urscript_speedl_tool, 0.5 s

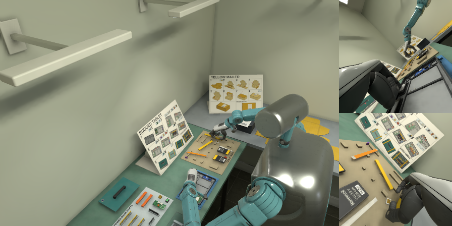R 303 1115 1376, 0 100 -1, -93 0 38, 15, tips 17 26 106, 17 69 107, 6 43 74. L 114 1119 1047, 8 77 64, -10 64 -76, 0, tips 21 -44 80, 18 -47 124, 6 -43 74. Base. Camera 1145, -1 55 84, 100 2 0

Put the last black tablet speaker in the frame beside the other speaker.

speedl(in_tool([-0.014, -0.002, 0.008, -0.02, 0.00, 0.10]), a=5) # right
rq_move(215) # right
set_thumb([0.000, 0.000, 0.000]) # right
set_index([0.000, 0.000, 0.000]) # right
set_middle([0.000, 0.000, 0.000]) # right
speedl(in_tool([0.005, 0.005, 0.003, 0.00, 0.00, 0.00]), a=5) # left
rq_move(255) # left
set_thumb([0.000, 0.000, 0.000]) # left
set_index([0.000, 0.000, 0.000]) # left
set_middle([0.000, 0.000, 0.000]) # left
set_base([0.000, 0.000, 0.000])
